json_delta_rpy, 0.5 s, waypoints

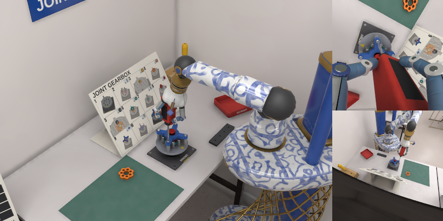R 431 -67 242, 17 -22 -96, 56 -78 28, 41, tips 0 -26 145, 27 15 146, -24 14 146. Base. Camera 663 1025 1148, -16 -77 -62, -98 20 0

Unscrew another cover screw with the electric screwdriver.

{"arm": {"position": {"x": -29.2, "y": -9.8, "z": 11.3}, "rotation": {"roll": 0.0, "pitch": 0.1, "yaw": 0.0}, "grip": 0.19, "thumb": {"thumb_x": 0.0, "thumb_y": 31.1, "thumb_z": -17.1}, "index": {"index_x": -40.0, "index_y": -23.7, "index_z": -28.0}, "middle": {"middle_x": 38.2, "middle_y": -21.7, "middle_z": -27.0}}}
